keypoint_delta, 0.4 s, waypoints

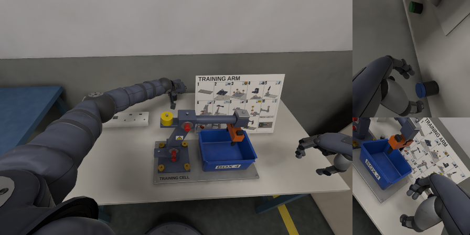R 390 407 188, 0 100 0, -43 0 90, 41, tips 15 18 124, 23 75 125, 6 75 126, -10 40 66, -21 39 60. L -4 571 705, -25 77 59, -92 0 -39, 57, tips 15 -11 125, 23 -83 125, 6 -83 125, -10 -40 66, -22 -39 60. Base. Head 19 48. Camera 649, 0 75 66, 100 0 0

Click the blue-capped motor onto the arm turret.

R500500500498500504502500496t501500500m500500500r500500501l500500500 L491532529496500500504500504t500500500i500500500m500500500r500501500l500500500 B500500500 E500500
